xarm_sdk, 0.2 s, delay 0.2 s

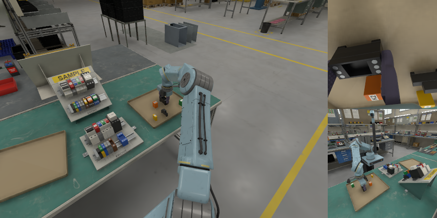R 599 -382 34, 0 0 -100, -100 0 0, 59. Base. Camera 5 131 653, 58 -48 -66, -63 -77 0
arm.set_servo_cartesian([598.9, -381.6, 33.7, -179.9, 0.2, -90.0])
arm.set_gripper_position(699)
base.move(0.0, 0.0, 0.0)

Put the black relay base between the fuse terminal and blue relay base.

arm.set_servo_cartesian([593.5, -366.0, 69.3, -179.8, 0.1, -90.0])
arm.set_gripper_position(605)
base.move(0.0, 0.2, 0.0)
